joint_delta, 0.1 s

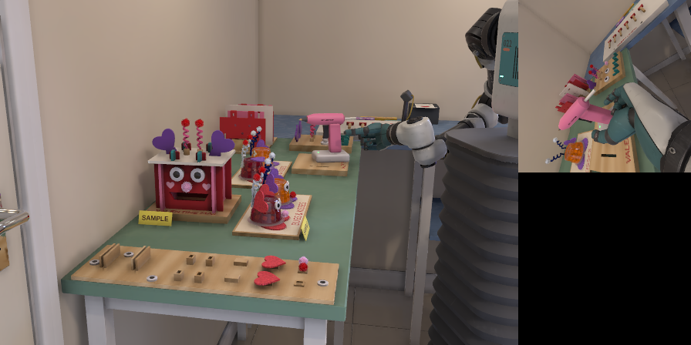R joints -46 39 125 -53 -80 -157, 263 -477 109, 90 -41 -12, -43 -87 -24, 39, tips 15 10 125, 15 84 126, 6 43 74, -10 41 66, -21 39 60. Torso joints 360. Base. Camera 774 1088 434, -14 -95 -27, -99 15 0

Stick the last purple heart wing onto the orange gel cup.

R488550421426501515500t500499500i500501500m500500500r500500500l499500499 B500500500
